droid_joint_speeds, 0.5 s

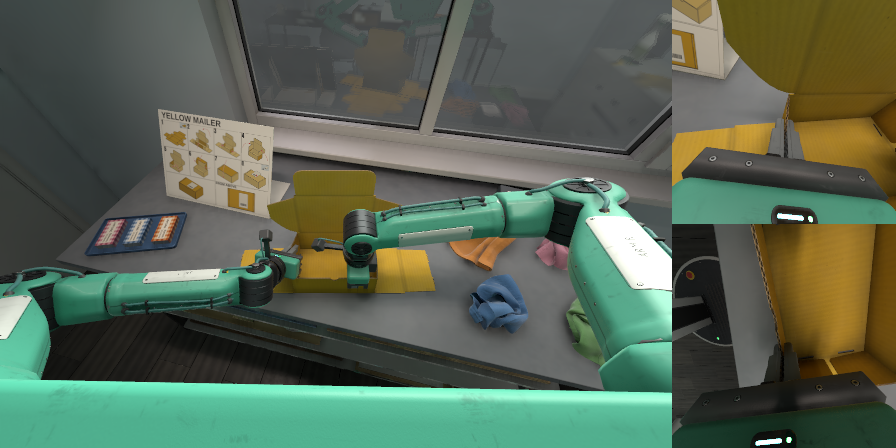R joints 76 25 -103 112 72 -77 0, 446 -42 63, -2 0 -100, 100 1 -2, 3. L joints 49 46 -92 120 -10 -62 87, 549 133 61, 82 -21 -53, -24 -97 1, 2. Torso joints 712. Base. Head 1 50. Camera 131 2 678, 64 1 -77, 2 -100 0

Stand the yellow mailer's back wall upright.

[0.00, 0.00, 0.00, 0.00, 0.00, 0.00, 0.00, 0.81, 0.00, 0.00, 0.00, 0.00, 0.00, 0.00, 0.00, 1.00, 0.000, 0.000, 0.000, 0.000, 0.00, 0.00]
